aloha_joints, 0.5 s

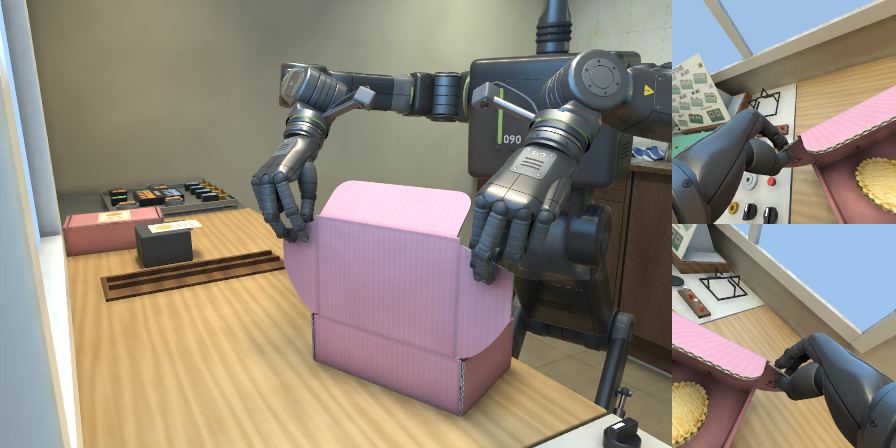R joints 99 37 -98 89 68 -55 65, 609 -126 1030, 5 21 -98, 100 1 5, 0, tips 16 39 124, 27 51 125, 5 52 125, -10 40 61, -21 40 55. L joints 79 38 -69 91 56 -70 56, 603 146 1030, 4 -21 -98, -100 -2 -4, 0, tips 15 -41 124, 18 -52 125, 7 -52 125, -9 -40 61, -21 -40 55. Torso joints 317. Base. Camera 1127 376 1223, -74 -62 -24, -64 77 -3
[1.386, 0.668, -1.209, 1.585, 0.980, -1.220, 0.980, 0.00, 0.015, -0.041, 0.124, 0.018, -0.052, 0.125, 0.007, -0.052, 0.125, -0.009, -0.040, 0.061, -0.021, -0.040, 0.055, 1.728, 0.647, -1.716, 1.550, 1.178, -0.953, 1.128, 0.00, 0.016, 0.039, 0.124, 0.027, 0.051, 0.125, 0.005, 0.052, 0.125, -0.010, 0.040, 0.061, -0.021, 0.040, 0.055, 0.317, 0.000, 0.000, 0.000]

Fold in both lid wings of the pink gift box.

[1.386, 0.668, -1.208, 1.585, 0.981, -1.219, 0.979, 0.00, 0.019, -0.073, 0.106, 0.019, -0.035, 0.117, 0.004, -0.036, 0.116, -0.010, -0.041, 0.057, -0.021, -0.041, 0.051, 1.728, 0.645, -1.714, 1.545, 1.182, -0.952, 1.124, 0.00, 0.020, 0.071, 0.107, 0.019, 0.036, 0.118, 0.005, 0.038, 0.116, -0.010, 0.041, 0.058, -0.021, 0.041, 0.053, 0.317, 0.000, 0.000, 0.000]
